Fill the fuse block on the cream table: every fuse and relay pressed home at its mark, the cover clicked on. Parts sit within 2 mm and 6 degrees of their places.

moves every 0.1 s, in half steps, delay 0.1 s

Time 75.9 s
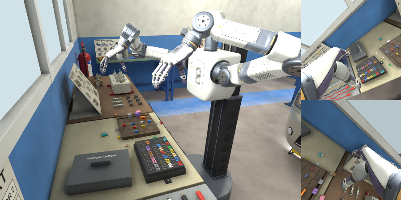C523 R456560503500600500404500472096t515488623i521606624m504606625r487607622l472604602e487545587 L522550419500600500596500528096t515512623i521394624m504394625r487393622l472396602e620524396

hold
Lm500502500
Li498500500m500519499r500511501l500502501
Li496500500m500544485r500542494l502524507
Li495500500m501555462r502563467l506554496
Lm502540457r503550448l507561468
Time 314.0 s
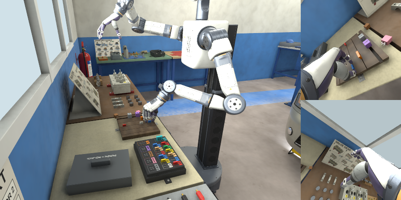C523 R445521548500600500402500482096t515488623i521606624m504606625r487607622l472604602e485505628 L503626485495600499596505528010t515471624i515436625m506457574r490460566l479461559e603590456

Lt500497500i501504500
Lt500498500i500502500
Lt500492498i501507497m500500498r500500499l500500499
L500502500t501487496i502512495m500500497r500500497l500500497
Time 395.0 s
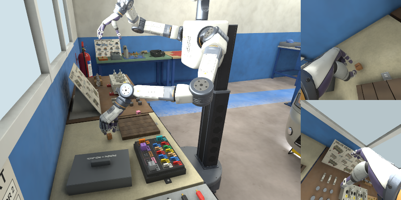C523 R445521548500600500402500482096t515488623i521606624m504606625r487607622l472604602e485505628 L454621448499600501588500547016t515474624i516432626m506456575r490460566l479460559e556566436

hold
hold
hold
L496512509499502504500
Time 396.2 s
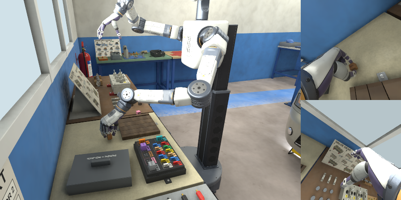C523 R445521548500600500402500482096t515488623i521606624m504606625r487607622l472604602e485505628 L453628451495600498589505545016t515475624i516432626m506457575r490460566l479460559e556570439

hold
Lt500496500i500505500
hold
Lt500496500i500506500
Lt500496500i500506500
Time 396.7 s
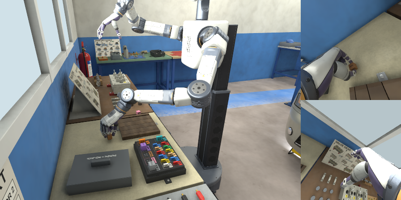C523 R445521548500600500402500482096t515488623i521606624m504606625r487607622l472604602e485505628 L453628451495600498589505545011t515472624i516435626m506457575r490460566l479460559e556570439

Lt500498500i500504499m500500499
Lt500492498i501509497m500500498r500499498l500500499
Lt501486496i502514495m500500497r500500497l500500497
Lt501484495i502514495m500500497r500500497
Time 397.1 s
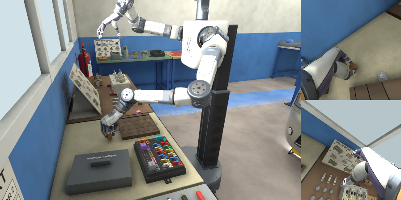C523 R445521548500600500402500482096t515488623i521606624m504606625r487607622l472604602e485505628 L453628451495600498589505545009t515471624i515438625m507456573r490460565l479460559e556570439

Lt502483495i503515495m500500497r500500497l501500497
Lt501484495m500500497r500500497
Lm500500497r500500497l501499498
Lm500500497r500500497l500500498
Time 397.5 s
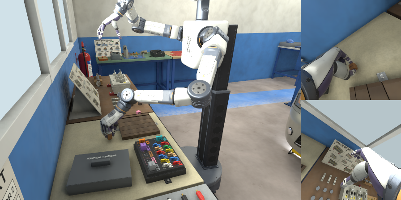C523 R445521548500600500402500482096t515488623i521606624m504606625r487607622l472604602e485505628 L453628451495600498589505545008t515470624i516438625m507456570r490460561l479460555e556570439

hold
L500496500i501516495m500500497r500499497l500500498
L500484500500502500500
L500468500t502484495m500500497l500499498
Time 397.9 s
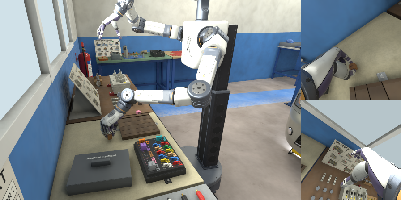C523 R445521548500600500402500482096t515488623i521606624m504606625r487607622l472604602e485505628 L453627451495600498589505545008t515470624i515438626m507456566r490460558l479460553e556570439

L500450500500502500500e498476481
L503434497500504500500m500499498r499499499l500499499
L517426481500506500500
L537430468500506500500
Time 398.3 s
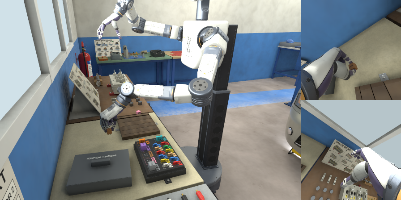C523 R445521548500600500402500482096t515488623i521606624m504606625r487607622l472604602e485505628 L453616451495600498590505543008t515470624i515438626m507455564r490459557l478459551e558564434

L563452443502508500500r500498499
L586480426502508499500
L594494416500508498500
L594498416500508500500
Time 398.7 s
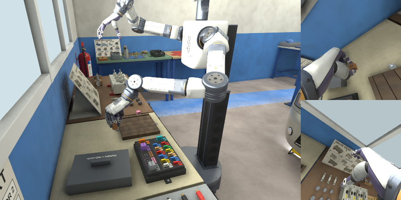C523 R445521548500600500402500482096t515488623i521606624m504606625r487607622l472604602e485505628 L467608438495600498592505538008t515470624i515438626m507455563r490457556l478459551e574553423

L591500419500508500500
L586500424500508500500
L576498432502508500500
L568500438502506500500
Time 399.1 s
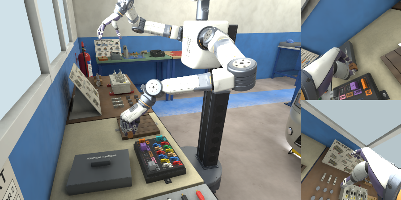C523 R445521548500600500402500482096t515488623i521606624m504606625r487607622l472604602e485505628 L485608422495600498594506532008t515470624i515438626m507455563r490457556l478459551e591536417

L561508445500504498500
L550516454500504498500
L536526470500504500500
L523532481500504500500
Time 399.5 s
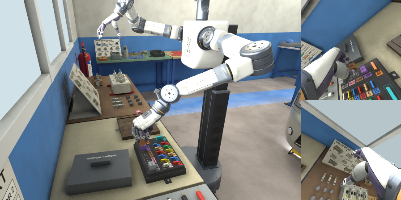C523 R445521548500600500402500482096t515488623i521606624m504606625r487607622l472604602e485505628 L497610412495600499596505529008t515470624i515438626m507455563r490457556l478459551e597526416

L511530490
L503522497
L500514500
hold
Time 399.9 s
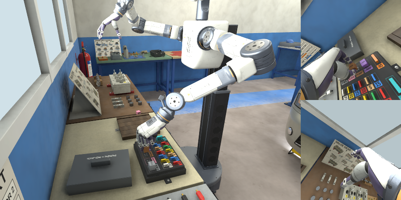C523 R445521548500600500402500482096t515488623i521606624m504606625r487607622l472604602e485505628 L499615410495600499596505528008t515470624i515438626m507455563r490457556l478459551e596528416

hold
L500500500
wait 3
L500506502500498502500t503474490i505526488r500500501
L500512502501498502500t505461481i508538478m500500501
